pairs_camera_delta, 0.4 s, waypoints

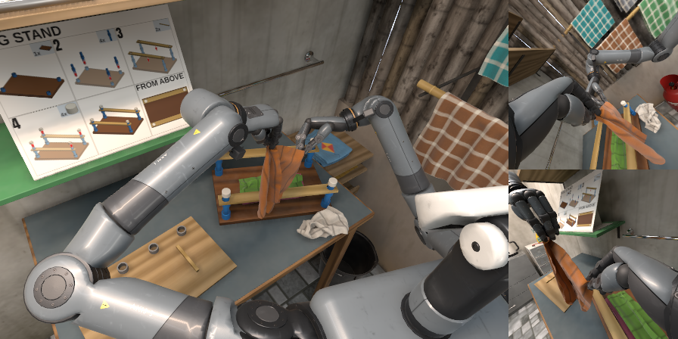R 137 -51 922, -51 86 1, -84 -50 22, 0, tips 15 45 124, 24 55 126, 6 52 126, -13 48 121. L 36 -62 790, 17 48 86, -81 57 -16, 0, tips 11 -49 121, 24 -48 123, 6 -55 128, -13 -48 121. Base. Camera 1730, 7 -70 -71

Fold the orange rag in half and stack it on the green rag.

R: position x=+7 y=-19 z=-18 rotation rx=+8.5 ry=+7.6 rz=+4.6 thumb thumb_x=+6 thumb_y=+31 thumb_z=-16 index index_x=-1 index_y=-21 index_z=-10 middle middle_x=+0 middle_y=-12 middle_z=-7 ring ring_x=+0 ring_y=+1 ring_z=+0 | L: position x=-20 y=+10 z=+12 rotation rx=-7.4 ry=-1.1 rz=-13.3 thumb thumb_x=+9 thumb_y=-25 thumb_z=-13 index index_x=-1 index_y=+14 index_z=-6 middle middle_x=+0 middle_y=+17 middle_z=-8 ring ring_x=+0 ring_y=-1 ring_z=+1 | base forward=+0 left=+0 turn_left=+0.0
